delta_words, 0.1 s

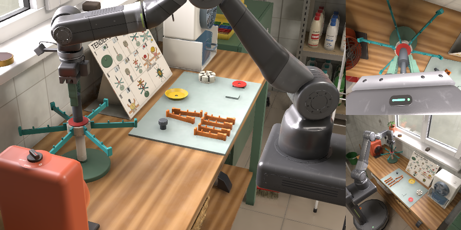R -271 625 1213, 0 100 0, 6 0 100, 27. Base. Camera 859, 0 49 87, 100 -1 0

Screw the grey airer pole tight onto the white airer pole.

R right 1 down 1 cw 25 close 27 B500500500
